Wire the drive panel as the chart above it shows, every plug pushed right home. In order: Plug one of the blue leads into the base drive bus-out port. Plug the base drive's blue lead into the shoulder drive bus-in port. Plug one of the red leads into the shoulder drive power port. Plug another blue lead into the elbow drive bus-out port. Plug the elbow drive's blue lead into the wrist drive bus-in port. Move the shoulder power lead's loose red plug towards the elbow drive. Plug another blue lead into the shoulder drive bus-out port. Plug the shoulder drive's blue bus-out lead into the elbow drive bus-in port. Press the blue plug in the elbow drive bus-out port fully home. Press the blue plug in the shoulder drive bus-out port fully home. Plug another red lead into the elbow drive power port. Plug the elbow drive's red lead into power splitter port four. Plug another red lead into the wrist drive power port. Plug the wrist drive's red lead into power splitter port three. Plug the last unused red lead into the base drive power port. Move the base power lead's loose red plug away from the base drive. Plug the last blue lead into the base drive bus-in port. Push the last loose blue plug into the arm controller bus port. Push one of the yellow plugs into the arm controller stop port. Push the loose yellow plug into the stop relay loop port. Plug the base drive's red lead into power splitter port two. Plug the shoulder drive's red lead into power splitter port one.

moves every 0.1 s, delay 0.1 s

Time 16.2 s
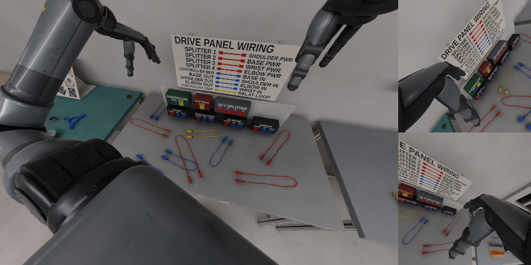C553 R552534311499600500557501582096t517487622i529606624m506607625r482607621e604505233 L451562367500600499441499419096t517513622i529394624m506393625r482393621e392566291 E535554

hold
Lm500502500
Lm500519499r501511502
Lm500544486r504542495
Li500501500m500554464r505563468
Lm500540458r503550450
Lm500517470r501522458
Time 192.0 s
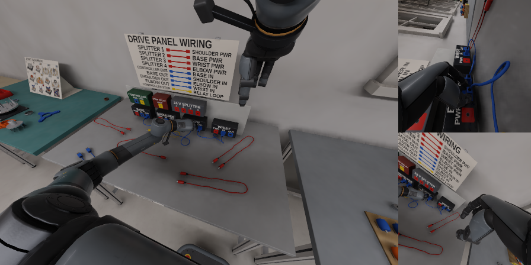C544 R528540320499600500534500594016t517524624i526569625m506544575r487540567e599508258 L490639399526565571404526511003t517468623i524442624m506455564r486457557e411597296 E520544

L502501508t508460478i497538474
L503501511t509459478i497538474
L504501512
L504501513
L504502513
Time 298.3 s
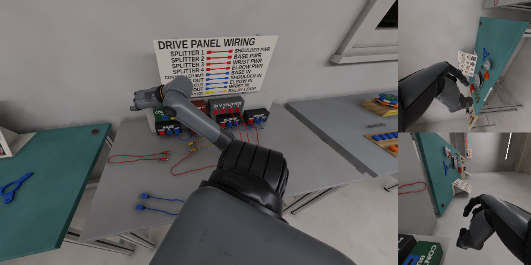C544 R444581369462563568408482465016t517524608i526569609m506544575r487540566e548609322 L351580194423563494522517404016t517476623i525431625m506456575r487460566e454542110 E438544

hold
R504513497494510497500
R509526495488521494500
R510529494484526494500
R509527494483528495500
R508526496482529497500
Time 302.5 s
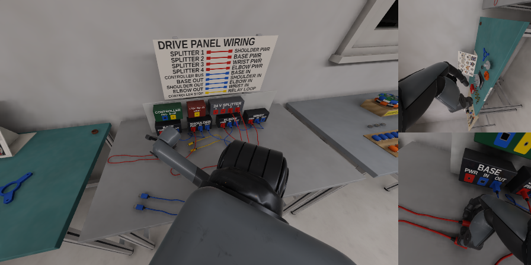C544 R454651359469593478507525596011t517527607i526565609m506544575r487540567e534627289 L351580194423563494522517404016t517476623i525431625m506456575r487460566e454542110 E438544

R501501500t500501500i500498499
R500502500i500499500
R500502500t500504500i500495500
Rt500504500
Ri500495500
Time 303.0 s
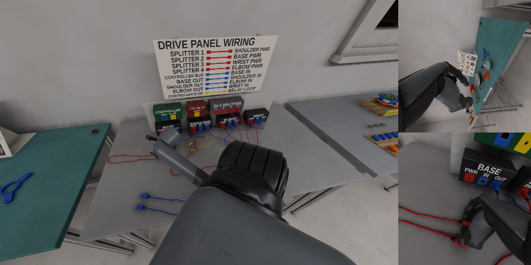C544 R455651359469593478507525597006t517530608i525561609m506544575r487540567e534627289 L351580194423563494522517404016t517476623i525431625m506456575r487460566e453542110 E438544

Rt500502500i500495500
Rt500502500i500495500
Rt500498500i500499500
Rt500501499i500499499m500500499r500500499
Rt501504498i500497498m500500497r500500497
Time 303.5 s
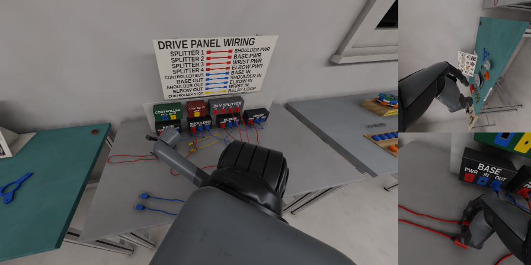C544 R455652359469593478507525597003t517531608i525557609m506544575r487540567e534627289 L351580194423563494522517404016t517476623i525431625m506456575r487460566e453542110 E438544

Rt501505498i500496498
Rm500500497r500500497
Rm500500497r500500497
Rm500500497r500500497
Rt500502500i500498499m500500497r500500497
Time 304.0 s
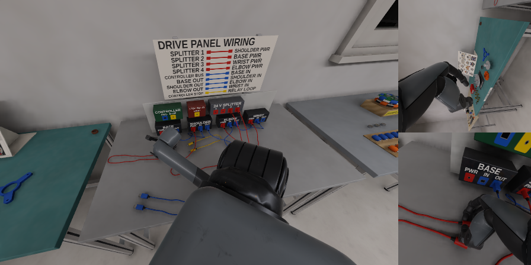C544 R455652359469593478507525597001t517532607i525556609m506544570r487540562e534627289 L351580194423563494522517404016t517476623i525431625m506456575r487460566e454542110 E438544

Rr500501498
Ri500497499
R500498500r500501500
R500496500t501503499
R500488498501496500500
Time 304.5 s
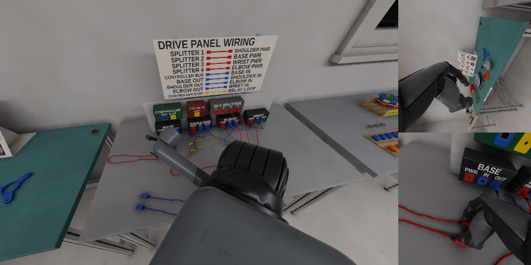C544 R455651359469593478507525596002t517532608i525556609m506544568r487541560e534627289 L351580194423563494522517404016t517476623i525431625m506456575r487460566e454542110 E438544

R500480495501490500500
R501480488502481500500e515496509
R501486480503472501500e524494507
R501493476503467502500e527492504
R500497477503465502500t501504498i500497498
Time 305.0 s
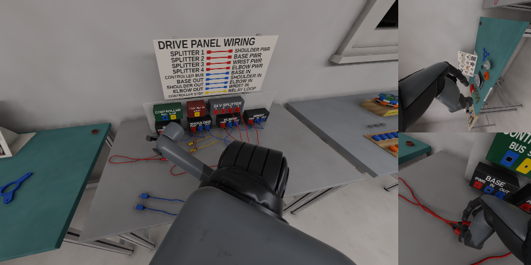C544 R455643352477593473475521595002t517532608i525556609m506544568r487541560e540625292 L351580194423563494522517404016t517476623i525431625m506456575r487460566e454542110 E438544

R500500478503465503500t501505498i500496498m500501498r500500499
R500501478502466503500i500495497r500501498
R500500479501466503500t501506498m500500497r500501498
R500500480501465504500i500494497m500500498r500501498
R500501479501465504500
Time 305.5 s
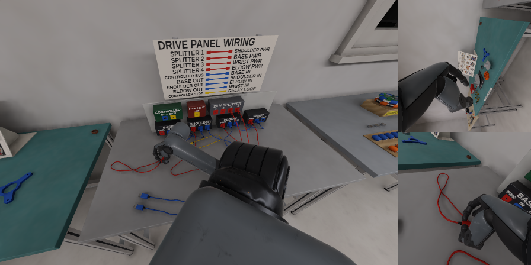C544 R455643340492594467423515561002t517532607i525556609m506544565r487542558e551620296 L351580194423563494522517404016t517476623i525431625m506456575r487460566e453542110 E438544

R500500479500466504500
R500501479500466504500r500500499
R500502478499465504500
R500508479498465504500e493496517
R500513483498466504500e488498517
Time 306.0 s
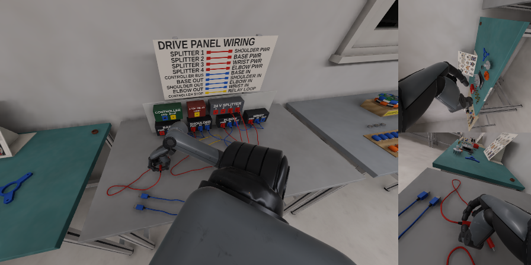C544 R456644329507594467400508502002t517532608i525556609m506545564r486543556e555615305 L351580194423563494522517404016t517476623i525431625m506456575r487460566e453542110 E438544

R495517495498470503500e481498521
R488518509499476502500
R486514516499486501500
R488507515
R494503510
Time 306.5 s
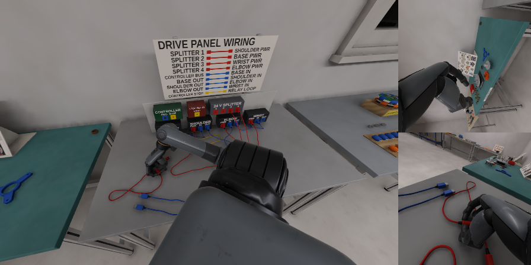C544 R452651330516594469408503461001t518532607i525556609m506545564r486543556e545614316 L351580194423563494522517404016t517476623i525431625m506456575r487460566e454542110 E438544

R498503504
hold
hold
hold
R500502501511500508500
R501501500523500516500
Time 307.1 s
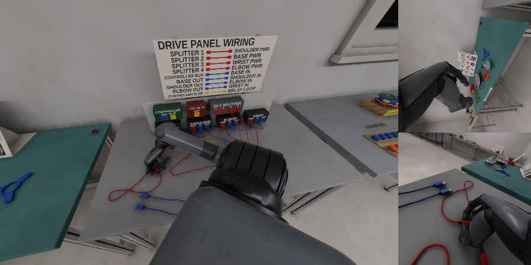C544 R451651332516594469408503461001t518532607i525556609m506545564r486543556e542614318 L351580194423563494522518404016t517476623i525431625m506456575r487460566e453542110 E438544

R502501498527501520500
R502501498527501520500
R502501499528500520500
R501502499528499520500e530500455
R501501499528499521500
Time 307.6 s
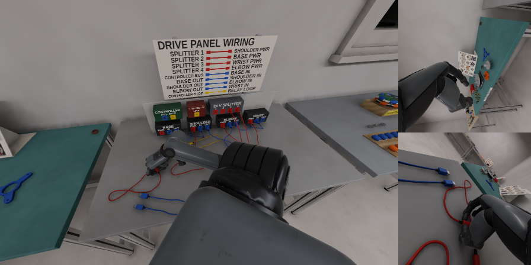C544 R450651333484598515409491459001t517533607i525556609m506545564r486543556e559614303 L351580194423563494522518404016t517476623i525431625m506456575r487460566e453542110 E438544

R501501499528500521500t501503499i500496498m500500499
R502501499528500520500t501501500i500499500m500500499
R502501499526499519500t501500500i500501500m500500501
R502501500517500512500t501499500i500501500m500500501
Rt501502500i500499499m500499511r500498510
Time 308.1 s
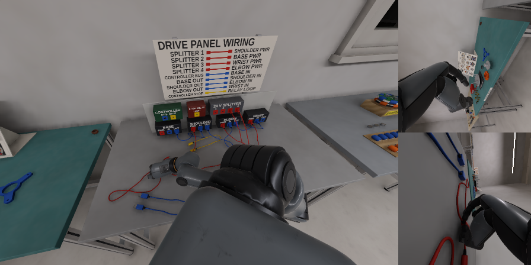C544 R449650333452567556416482450002t516532607i525556609m506545564r486543556e571611283 L351580195423563494522518404016t517476623i525431625m506456575r487460566e453542110 E438544

R500501501501500501500t501504499i500496498m500499509r500498509
Rt501507498i499494497m500500503r500499504
Rm500500497r500500497
Rr500500497
Rm500500497r500500497
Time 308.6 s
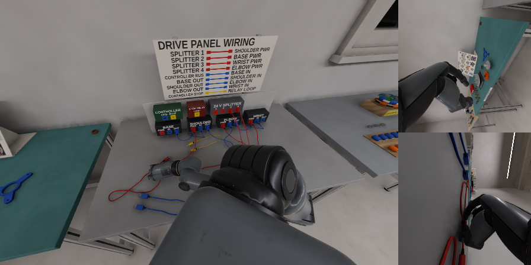C544 R449650333449562560416482448001t517533607i525557609m506544570r487541563e572611281 L351580194423563494522517404016t517476623i525431625m506456575r487460566e453542110 E438544

Rm500500497r500500497
hold
Rm500500497r500501498
R501500500t501507498i499493497
R501498500t502512495i499488494m500501499r500501499
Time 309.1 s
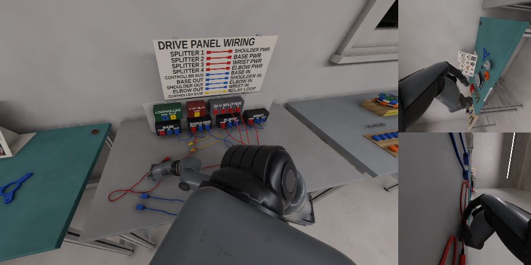C544 R449650333449562560416482448001t517533607i525557609m506543566r487541558e572611281 L351580194423563494522517404016t517476623i525431625m506456575r487460566e453542110 E438544

R500494501t503515493i499485491m500501499r500501499
R500483502t503513494i499487492
R500472505500502500500t503509496i499491494m500501499r500501499e498502495
R500465517499507501500t503507497i500493495e488510490
R499466532498512501500
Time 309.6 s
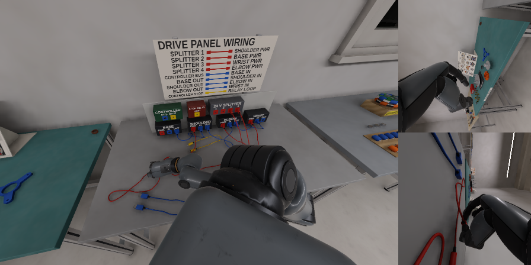C544 R450644334450562561416482449001t516533607i525557609m506545564r486543557e572611280 L351580194423563494522517404016t517476623i525431625m506456575r487460566e453542110 E438544

R498479544497516501500i499493496
R498492552497518501500i499492496
R498501556497519501500t502509496i499490495
R497505555498518501500t502511495i499489493e463517511
R496509550498515501500t503512494i499488492e470511517
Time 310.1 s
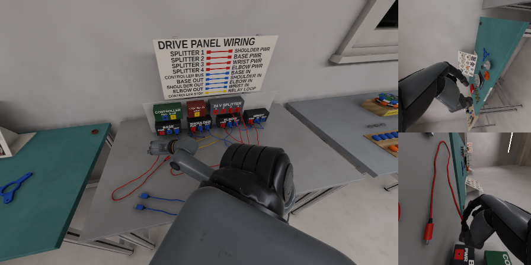C544 R449634358467565569405478476001t516533607i525557609m506545564r486543557e556621279 L351580194423563494522517404016t517476623i525431625m506456575r487460566e454542110 E438544

R496511544499510500500t504514493i499486491e475507517
R497512534500505500500t504515493i499485490e483504515
R497512523501502500500e491501513
R498507512
Rt503511495i499489493m500500499
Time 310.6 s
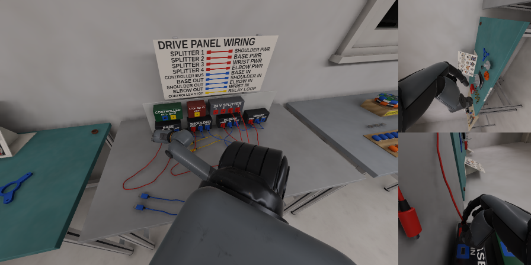C544 R448640379478566572403477492001t516533607i525556609m506545564r486543557e545625288 L351580194423563494522517404016t517476623i525431625m506456575r487460566e454542110 E438544

R500500500t503507497i500493495
hold
hold
hold
R500501500
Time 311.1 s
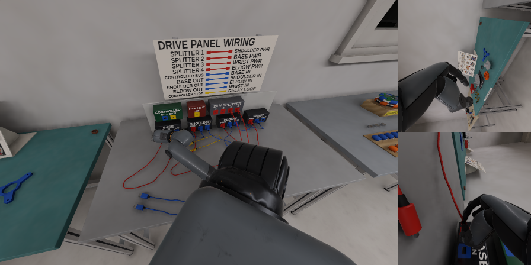C544 R448641380478566572403477492001t517533607i525557609m506545563r486543557e544625289 L351580194423563494522517404016t517476623i525431625m506456575r487460566e454542110 E438544

hold
hold
hold
R500501504497500500500
R500502507496499499500
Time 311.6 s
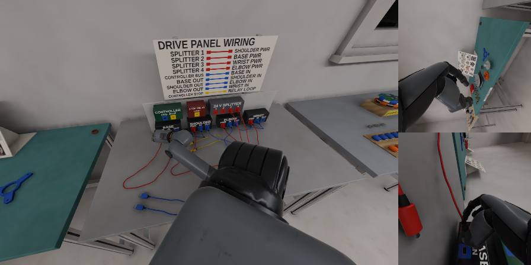C544 R448641380478566572403477492001t517533607i525557609m506545563r486543557e544625289 L351580194423563494522517404016t517476623i525431625m506456575r487460566e454542110 E438544

R500501508497499499500
R499500506
R499499505
R499499505
R500500504
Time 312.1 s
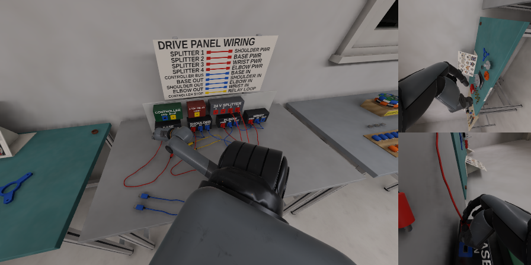C544 R447641384478569569403477492002t517533607i525557609m506545563r486543557e544624294 L351580194423563494522517404016t517476623i525431625m506456575r487460566e453542110 E438544

Rt501509496i499491495
Rt501510496i499490495
Rt502512495i499489494
Rt503516492i499485491m500500501
R499500504t505525485i498478483r500499501
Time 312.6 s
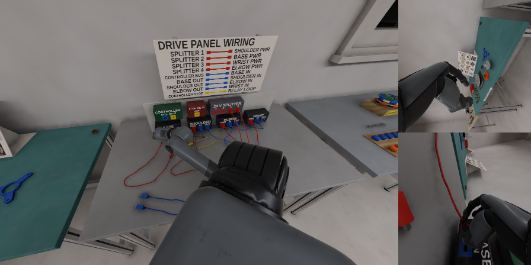C544 R447642384478569569403477492002t517533607i525557609m506545563r486543557e544624294 L351580194423563494522517404016t517476623i525431625m506456575r487460566e453542110 E438544

R499500506t506530481i498474478
R499500508t507530480i498473477
R499500510r500501499
R498500511
R498500512
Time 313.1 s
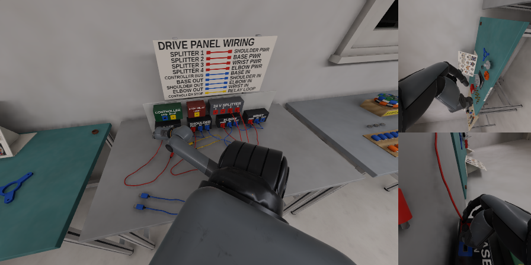C544 R447642386478569569403477492001t516533607i525557609m506545564r486543557e544623296 L351580195423563494522518404016t517476623i525431625m506456575r487460566e453542111 E438544

hold
hold
hold
hold
R500501503t503517492i499484490
R501500500t500501500i500499500
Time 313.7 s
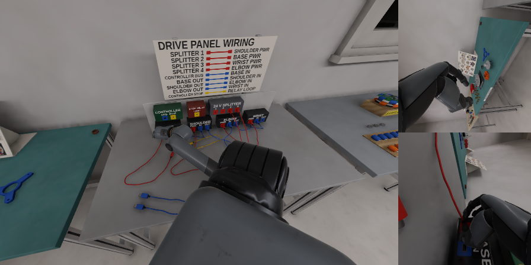C544 R447641387478569569403477492001t516534608i525557609m506545564r486543556e543623297 L351580195423563494522518404016t517476623i525431625m506456575r487460566e453542111 E438544

R501500499t500499500i500501500
R501500498t500498500i500502500
R501499495t500497500i500502500
R501497492t500497500i500502500
R502492489t501496500i501505499m500499504r500498504
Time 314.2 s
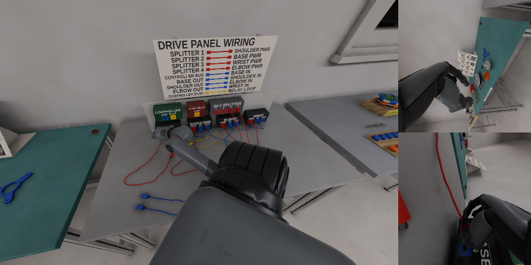C544 R447641384479569569403477492005t516531608i525559610m506545564r486543556e544623295 L351580194423563494522517404016t517476623i525431625m506456575r487460566e453542110 E438544

R503488484500501500500t501500500i500503499m500500506r500497506
R505487475501505499500t501495500i501507500m500500506r500498507
R507489466502511499500t501495500i501506500m500500506r500499506e495507459
R512490458503517498500m500499505e496504448
R518490456504521498500r500500502e497500443
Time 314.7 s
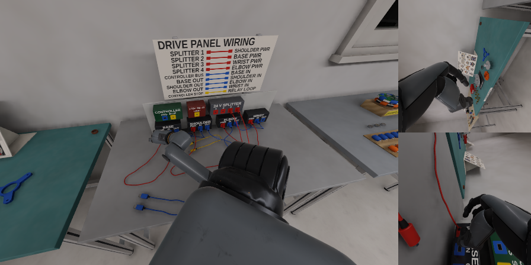C544 R450635371487568572402479503014t517525608i526568609m506544572r487540565e544625283 L351580194423563494522517404016t517476623i525431625m506456575r487460566e453542110 E438544

R525494464504520498500r500500501e503494448
R529501474503517498500m500500501e510490460
R524509485502512498500e513490475
R516515492502507499500e513493488
R508511497501503499500e508496496
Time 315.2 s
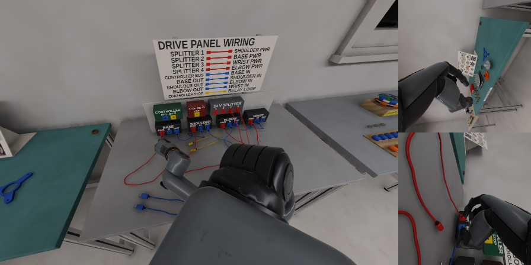C544 R464636356512564576406481530015t517524608i526569609m506544575r487540566e547622260 L351580194423563494522517404016t517476623i525431625m506456575r487460566e453542110 E438544

Re503499499
hold
hold
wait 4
R500500501
hold
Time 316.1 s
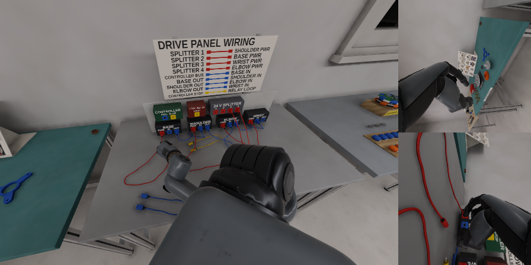C544 R465637356513563576407482531016t517524608i526569609m506544575r487540566e550621259 L351580194423563494522517404016t517476623i525431625m506456575r487460566e454542110 E438544

hold
hold
R501510499500501500500t500501500i500499500e506498502
R501521498t500503499i500497499m500500499r500500499e510497505
R501526498t500501500i500499500m500500501r500500501e511498507
R501525499t500503499i500498499m500500499r500500499e510498508
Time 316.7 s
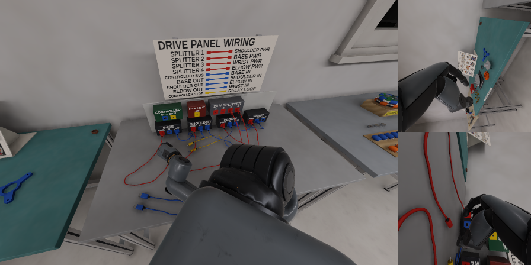C544 R465642356514563576407482532014t517525607i526567609m506544575r487540566e552621260 L351580194423563494522517404016t517476623i525431625m506456575r487460566e454542110 E438544

R500519499t500501500i500499500m500500501r500500501e508499508
R500514499m500500499e505499506
Rt500502499i500497499m500500498r500500498e503500504
R500502500t500500501i500500501m500500501r500501500
Rt500499501i500501501m500500501r500500501
